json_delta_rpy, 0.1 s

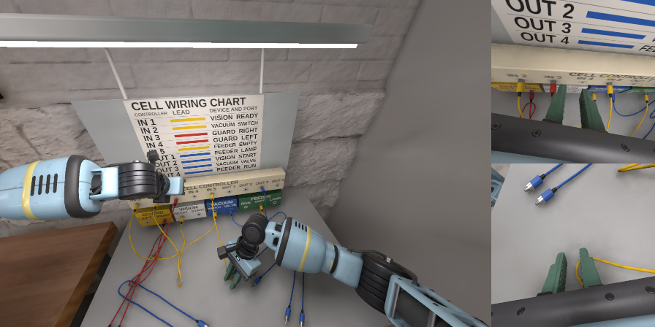R 319 49 31, -32 38 -87, 75 66 1, 21. L 506 233 254, 67 0 -75, 1 -100 1, 21. Base. Head 0 34. Camera 97 0 642, 83 0 -56, 0 -100 0

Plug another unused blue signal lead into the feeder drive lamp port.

{"right": {"position": {"x": 6.2, "y": -10.1, "z": 4.2}}}
